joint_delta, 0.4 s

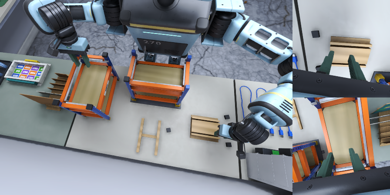R joints 128 77 -68 135 -72 107 -124, 340 -331 330, 21 0 -98, 7 -100 2, 39. L joints 122 60 -109 96 -85 77 28, 508 372 121, 0 -4 -100, -11 -99 4, 37. Torso joints 435. Base. Camera 624 44 834, -33 -11 -94, -19 98 -5

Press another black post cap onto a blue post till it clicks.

R500501500500500500499500 L429494495333487455500500 B500500500
